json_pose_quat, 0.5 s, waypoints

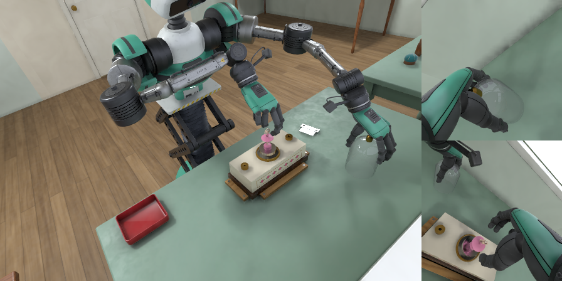R 519 -6 194, -1 -1 -100, 100 -1 -1, 55, tips 15 12 124, 24 82 125, 6 81 125, -10 40 66, -21 39 59. L 717 204 79, 0 0 -100, -100 -1 0, 83, tips 15 4 125, 21 -94 126, 4 -94 125, -12 -89 122, -28 -90 109. Base. Camera 966 -426 674, -68 35 -64, 56 81 -16
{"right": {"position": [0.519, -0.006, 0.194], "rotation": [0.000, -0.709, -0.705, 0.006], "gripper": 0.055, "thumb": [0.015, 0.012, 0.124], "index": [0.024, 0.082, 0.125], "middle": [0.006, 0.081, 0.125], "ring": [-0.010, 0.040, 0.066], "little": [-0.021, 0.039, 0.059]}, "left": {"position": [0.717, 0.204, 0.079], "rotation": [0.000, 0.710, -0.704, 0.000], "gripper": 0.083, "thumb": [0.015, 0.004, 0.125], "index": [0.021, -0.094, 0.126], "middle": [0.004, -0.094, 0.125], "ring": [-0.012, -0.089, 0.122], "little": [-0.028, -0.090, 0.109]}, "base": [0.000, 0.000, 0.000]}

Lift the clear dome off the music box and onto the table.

{"right": {"position": [0.520, -0.005, 0.125], "thumb": [0.015, 0.011, 0.124], "middle": [0.006, 0.082, 0.125], "ring": [-0.010, 0.040, 0.067], "little": [-0.022, 0.039, 0.059]}, "left": {"position": [0.717, 0.204, 0.085], "gripper": 0.091, "thumb": [0.015, 0.008, 0.124], "index": [0.021, -0.099, 0.125], "middle": [0.004, -0.098, 0.125], "ring": [-0.012, -0.093, 0.122], "little": [-0.028, -0.094, 0.107]}}
